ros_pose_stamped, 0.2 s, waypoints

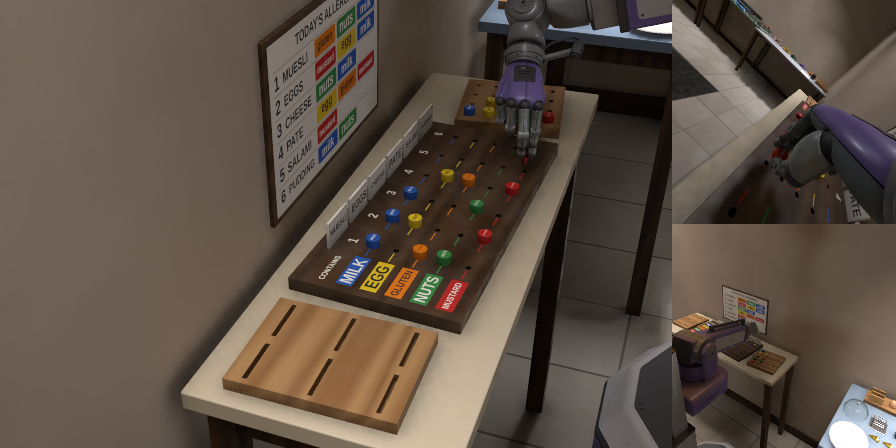R 483 221 63, -5 23 -97, -18 96 23, 13, tips 14 33 122, 23 60 122, 6 62 122, -8 28 64, -17 31 56. Base. Camera 277 1533 742, 32 -78 -54, -93 -37 -2
pose: {position: {x: 0.4832, y: 0.2214, z: 0.0626}, orientation: {x: 0.094, y: -0.989, z: -0.117, w: 0.015}}
gripper: {position: 0.0132}
thumb: {thumb_x: 0.0144, thumb_y: 0.0331, thumb_z: 0.1218}
index: {index_x: 0.0235, index_y: 0.0601, index_z: 0.1224}
middle: {middle_x: 0.0064, middle_y: 0.0624, middle_z: 0.1225}
ring: {ring_x: -0.0082, ring_y: 0.0285, ring_z: 0.0637}
little: {little_x: -0.0174, little_y: 0.0306, little_z: 0.0560}
base: {forward: 0.0000, left: 0.0000, turn_left: 0.000}

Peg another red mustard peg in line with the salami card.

pose: {position: {x: 0.4827, y: 0.2214, z: 0.0530}, orientation: {x: 0.094, y: -0.989, z: -0.118, w: 0.014}}
gripper: {position: 0.0004}
thumb: {thumb_x: 0.0154, thumb_y: 0.0411, thumb_z: 0.1187}
index: {index_x: 0.0225, index_y: 0.0556, index_z: 0.1214}
middle: {middle_x: 0.0063, middle_y: 0.0579, middle_z: 0.1205}
ring: {ring_x: -0.0086, ring_y: 0.0286, ring_z: 0.0626}
little: {little_x: -0.0168, little_y: 0.0306, little_z: 0.0565}
